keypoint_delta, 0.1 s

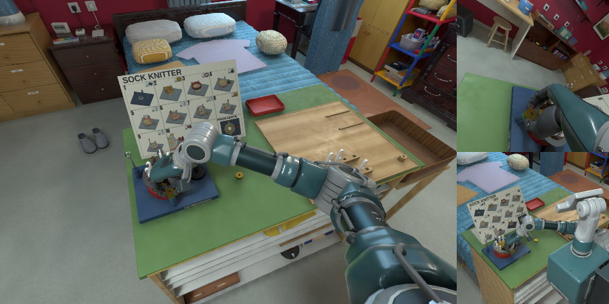R -167 550 355, -1 100 0, -99 -1 11, 18, tips 15 30 124, 25 63 126, 6 63 125, -10 40 62, -21 40 56. Base. Head -20 47. Camera 648, 0 73 68, 100 0 0

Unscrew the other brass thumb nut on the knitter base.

R500500500483501511515501486t502517495i498488496m499491497r500500497l500500498 B500500500
